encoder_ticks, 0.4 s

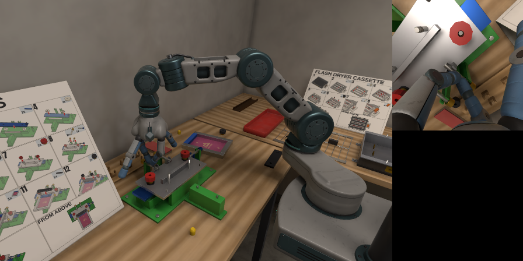R joints 40 -80 43 63 1 74 39, 565 204 107, 0 0 -100, 100 0 0, 0, tips 0 -6 158, 116 0 145, 0 10 158, -114 0 146. Torso joints 585. Base. Camera 78 683 551, 50 -75 -44, -82 -57 5
2508,1138,2542,2759,2054,2894,2495,0,0,-6,158,116,0,145,0,10,158,-114,0,146,585,0,0,2048

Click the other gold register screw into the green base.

2510,1136,2552,2766,2053,2878,2495,0,0,5,151,110,0,149,0,-6,148,-110,0,149,584,0,0,2048
